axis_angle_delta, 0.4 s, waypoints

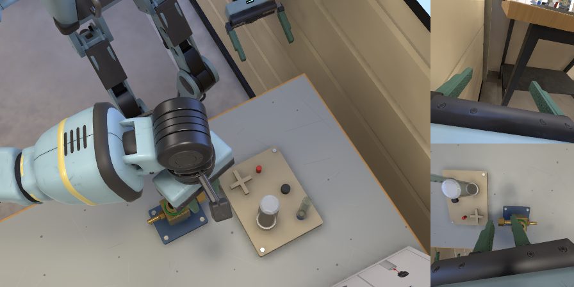R 522 -171 987, 11 1 -99, 9 -100 0, 32. L 256 198 738, 92 -25 -29, -27 -96 -4, 110. Camera 742 -283 1789, -32 21 -92, 61 79 -3

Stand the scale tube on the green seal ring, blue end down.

right position: 9.8 12.3 1.7; rotation: 0.03 -0.94 -0.35 20.5
left position: 0.0 0.0 0.0
